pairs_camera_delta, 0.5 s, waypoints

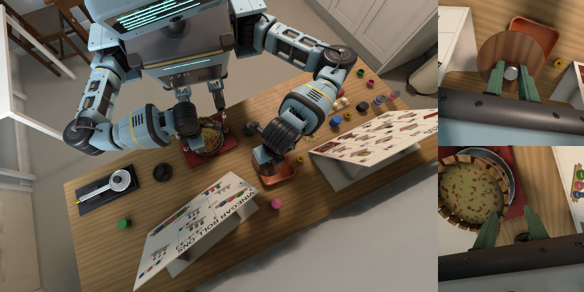R -76 -8 761, 9 34 93, 32 88 -35, 42. L 169 47 689, 9 35 93, 90 -43 8, 23. Base. Camera 851, -9 -35 -93

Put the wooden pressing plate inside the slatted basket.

R: position x=-61 y=+37 z=-20 rotation rx=-4.4 ry=-17.1 rz=-45.7 | L: position x=-115 y=-68 z=+18 rotation rx=+0.1 ry=+0.0 rz=+0.0 grip=-22 | base forward=+0 left=+0 turn_left=+0.0
